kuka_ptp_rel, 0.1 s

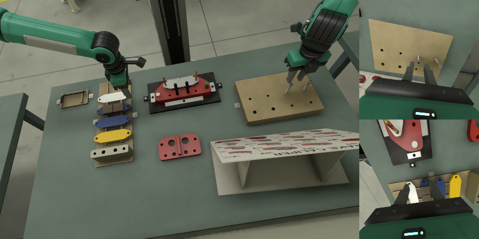R joints 77 60 -111 127 -116 69 -10, 402 -267 916, 0 -1 -100, 99 -13 0, 54. L joints 87 52 -115 100 -97 64 -137, 563 316 924, 0 0 -100, 12 99 0, 27. Torso joints 763. Base. Camera 918 -127 1541, -46 2 -89, 25 96 -11

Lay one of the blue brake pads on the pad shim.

R: PTP_REL {A1 -0.77, A2 2.40, A3 -0.37, A4 -1.51, A5 -0.20, A6 -1.83, A7 -3.41}
